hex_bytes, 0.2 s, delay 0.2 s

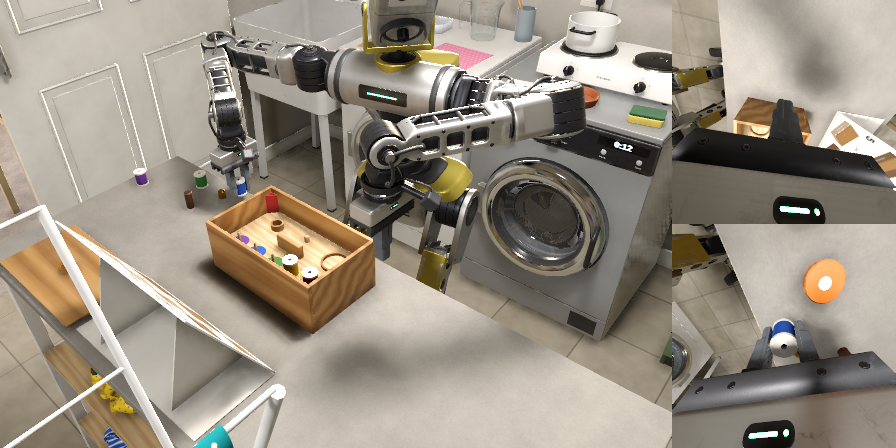R -280 803 1253, 0 100 0, -69 0 -72, 29. L 50 650 793, 0 100 0, -69 0 -72, 0. Base. Camera 852, -3 59 80, 100 5 0

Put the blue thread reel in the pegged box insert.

80B80F611800800800CA2800800800800800800FFE800800800
